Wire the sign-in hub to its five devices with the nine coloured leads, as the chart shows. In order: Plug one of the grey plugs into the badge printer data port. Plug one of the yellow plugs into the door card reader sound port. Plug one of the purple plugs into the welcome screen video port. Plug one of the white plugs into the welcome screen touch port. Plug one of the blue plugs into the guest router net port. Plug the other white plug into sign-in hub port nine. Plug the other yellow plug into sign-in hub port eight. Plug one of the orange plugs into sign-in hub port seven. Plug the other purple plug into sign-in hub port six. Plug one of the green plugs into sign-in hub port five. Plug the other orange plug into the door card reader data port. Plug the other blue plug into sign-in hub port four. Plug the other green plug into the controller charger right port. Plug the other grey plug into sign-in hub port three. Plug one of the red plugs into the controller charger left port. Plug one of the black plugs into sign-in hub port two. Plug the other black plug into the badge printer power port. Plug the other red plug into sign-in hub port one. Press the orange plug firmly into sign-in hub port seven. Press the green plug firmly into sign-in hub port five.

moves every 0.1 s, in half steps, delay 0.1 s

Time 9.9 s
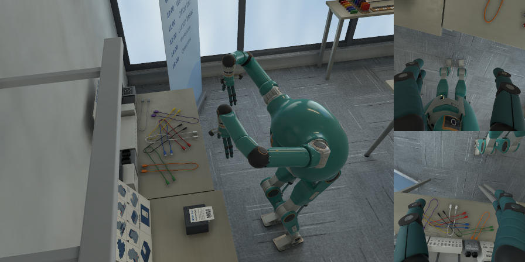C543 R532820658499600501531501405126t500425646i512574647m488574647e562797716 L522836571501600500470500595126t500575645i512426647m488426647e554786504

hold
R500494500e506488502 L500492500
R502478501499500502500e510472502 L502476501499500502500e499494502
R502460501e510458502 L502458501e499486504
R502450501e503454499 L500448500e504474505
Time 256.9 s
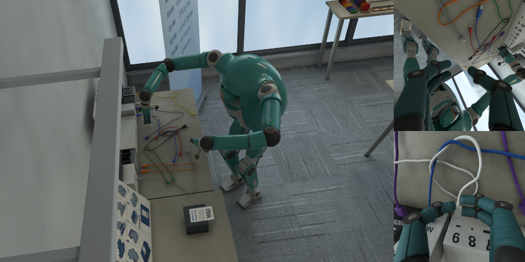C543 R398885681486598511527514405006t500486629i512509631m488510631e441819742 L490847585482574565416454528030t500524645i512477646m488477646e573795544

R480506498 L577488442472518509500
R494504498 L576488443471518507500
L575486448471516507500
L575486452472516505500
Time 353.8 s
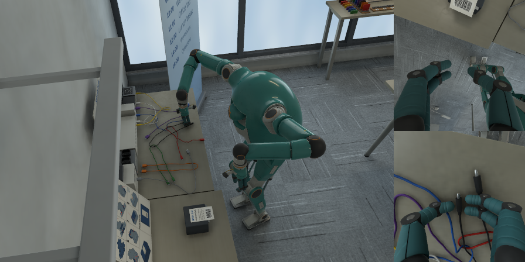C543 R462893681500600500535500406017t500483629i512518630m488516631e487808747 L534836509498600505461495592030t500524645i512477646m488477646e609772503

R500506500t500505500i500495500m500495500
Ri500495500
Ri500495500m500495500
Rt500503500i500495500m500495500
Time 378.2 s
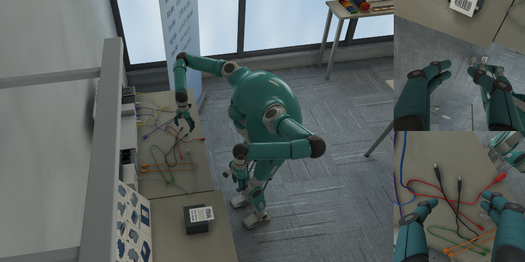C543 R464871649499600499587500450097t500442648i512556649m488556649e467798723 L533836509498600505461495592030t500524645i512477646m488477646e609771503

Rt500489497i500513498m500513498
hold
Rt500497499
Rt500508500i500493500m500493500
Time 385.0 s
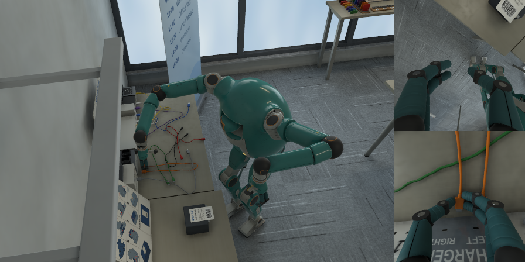C543 R407889589495600501505501400011t500485645i512513646m488515647e432812658 L552836488497600504439495579030t500524645i512477646m488477646e626771501

Ri500493498
Rt500510496i500494498
hold
R501500503
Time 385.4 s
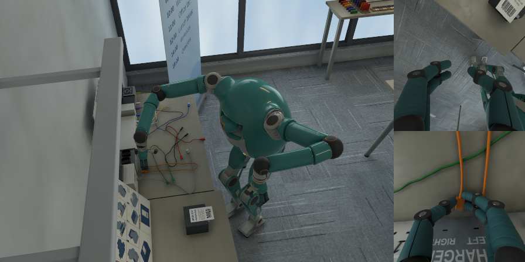C543 R407889589495600501505501400010t500487645i512513646m488515647e432812658 L552836488497600504439495579030t500524645i512477646m488477646e626771501

R501490503
R502476501
R501460498
R498454499
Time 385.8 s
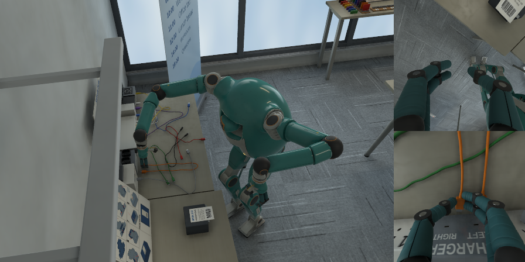C543 R408886589495600501505501400010t500487645i512513646m488515647e432811659 L552836488497600504439495579030t500524645i512477646m488477646e626772501

R500460500
R500472500
R500484500e500486500
Re500490500
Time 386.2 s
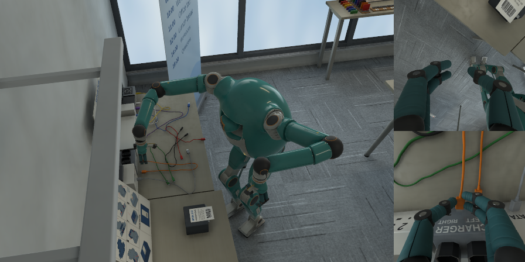C543 R408878589495600501505501400010t500487645i512513646m488515647e431807660 L552836488497600504439495579030t500524645i512477646m488477646e626771501

hold
hold
hold
hold
hold
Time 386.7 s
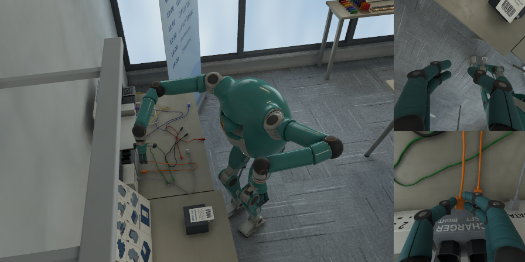C543 R408878589495600501505501400010t500487645i512513646m488515647e431806660 L552836488497600504439495579030t500524645i512477646m488477646e626771501

R511468512498500520500t500512495i500493497m500489496
R522432525496498544500
R527404535496496555500t500513495i500492497
R527394538496496555500m500488496
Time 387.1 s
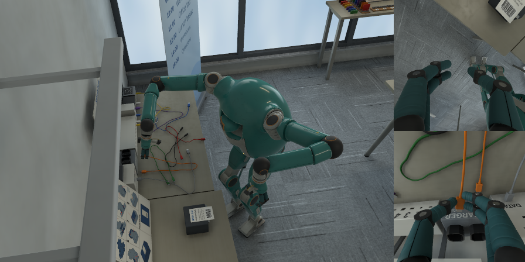C543 R410868593474597499506501400009t500487645i512513646m488515647e431801666 L552836488497600504439495579030t500524645i512477646m488477646e626771501

R520388538495496550500
R513386538497496539500
R508386542500496522500e517440549
R504388547500496507500
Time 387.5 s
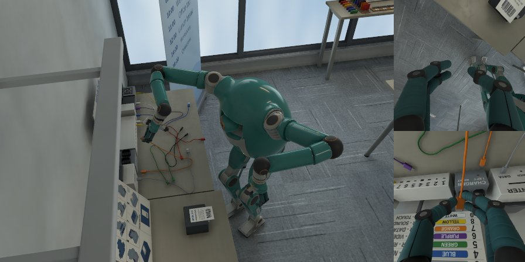C543 R414843601444583495509500400009t500488645i512513646m488515647e433790677 L552836488497600504439495579030t500524645i512477646m488477646e626771501

R502396560500494500500
R501412576499494497500
R497440595499494497500
R495474609499494497500
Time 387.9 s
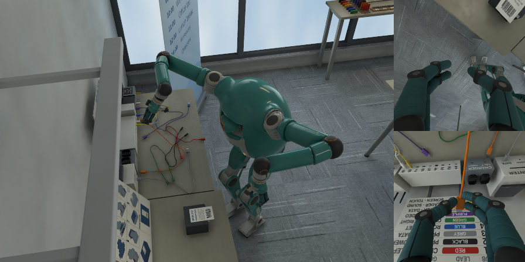C543 R414821616443582492513499401009t500488645i512513646m488515647e442778693 L552836488497600504439495579030t500524645i512477646m488477646e626771501

R491516611501494498500
R489548607500494500500
R489572597498494499500
R488584587498496499500e577482551
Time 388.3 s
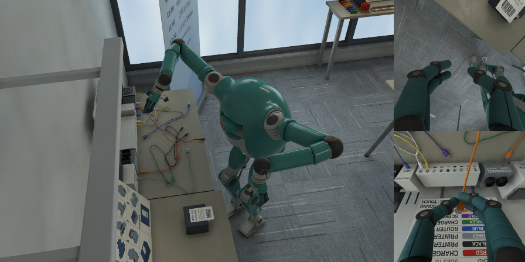C543 R412827640444582489517499402004t500490645i512505643m488516648e462772717 L552836488497600504439494579030t500524645i512477646m488477646e626771501

R487592579500496500500e553490532
R487598569499494497500
R486606556501494484500
R485610546506496467500
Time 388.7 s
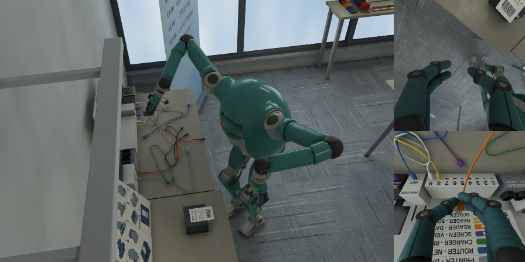C543 R410848656447583486521498402004t500490645i512505643m488516648e474768724 L552836488497600504439495579030t500524645i512477646m488477646e626771501

R480606535511498449500
R478598528515498437500
R471586514510498446500
R461578504505498465500
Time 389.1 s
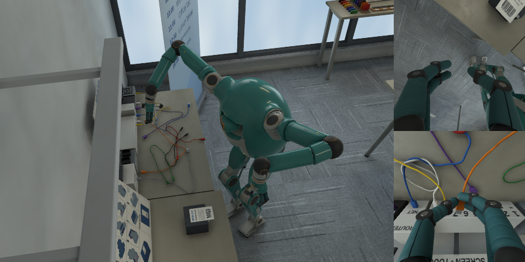C543 R405871664481598493522497403004t500490645i512505643m488516648e462774718 L552836488497600504439495579030t500524645i512477646m488477646e626771501

R458558500503498482500
R465530498
R477512498502500501500
hold
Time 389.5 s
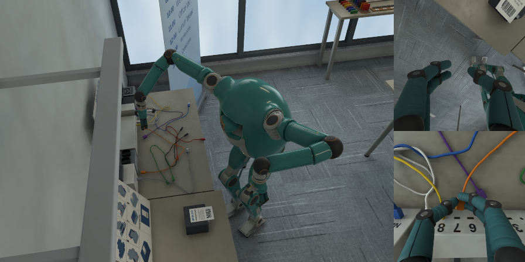C543 R397882664493600494523496403004t500490645i512505643m488516648e450783709 L551836488497600504439495579030t500524645i512477646m488477646e626771501

R497500501
hold
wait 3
R493498503497492483500
R487498505494482469500
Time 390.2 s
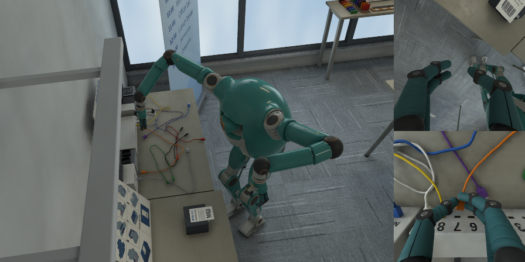C543 R396882664493600495523497403004t500490645i512505643m488516648e449784708 L552836488497600504439495579030t500524645i512477646m488477646e626771501

R483500503493478464500
R485500504495482465500e464536453
R490498500496488478500e476520464
hold
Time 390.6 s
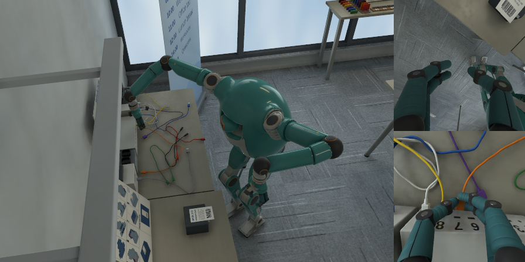C543 R394882665518598492534486407004t500490645i512505643m488516648e443791701 L552836488497600504439495579030t500524645i512477646m488477646e626772501

hold
hold
hold
hold
